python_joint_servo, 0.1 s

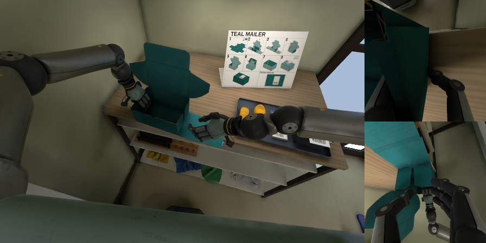R joints 82 53 -106 129 -23 -23 -7, 476 -20 968, 39 66 -65, -87 49 -3, 36, tips 0 -33 145, 23 20 147, 0 20 147, -23 23 147. L joints 88 35 -111 64 -62 16 13, 643 270 858, 3 -18 -98, 34 92 -16, 4, tips 0 10 142, 23 -13 145, 0 -11 145, -23 -10 145. Torso joints 766. Base. Head 6 54. Camera 127 7 1482, 58 6 -82, 10 -99 0
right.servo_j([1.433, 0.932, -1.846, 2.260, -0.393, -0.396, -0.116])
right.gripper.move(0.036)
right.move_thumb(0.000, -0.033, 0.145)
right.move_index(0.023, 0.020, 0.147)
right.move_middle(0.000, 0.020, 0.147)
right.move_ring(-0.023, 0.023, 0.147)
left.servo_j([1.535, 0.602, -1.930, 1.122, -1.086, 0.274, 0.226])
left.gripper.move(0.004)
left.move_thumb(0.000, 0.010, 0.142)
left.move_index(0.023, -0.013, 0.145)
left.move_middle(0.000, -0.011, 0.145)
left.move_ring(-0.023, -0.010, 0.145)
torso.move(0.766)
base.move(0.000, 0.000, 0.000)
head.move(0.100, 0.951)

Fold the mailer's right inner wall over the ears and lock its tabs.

right.servo_j([1.264, 1.034, -1.890, 2.328, -0.168, -0.475, -0.296])
right.gripper.move(0.021)
right.move_thumb(0.000, -0.021, 0.145)
right.move_index(0.023, 0.016, 0.147)
right.move_middle(0.000, 0.016, 0.147)
right.move_ring(-0.023, 0.017, 0.147)
left.servo_j([1.530, 0.605, -1.936, 1.121, -1.081, 0.278, 0.205])
left.gripper.move(0.000)
left.move_thumb(0.000, -0.007, 0.134)
left.move_index(0.023, -0.003, 0.142)
left.move_middle(0.000, -0.002, 0.141)
left.move_ring(-0.023, -0.002, 0.141)
head.move(0.098, 0.950)
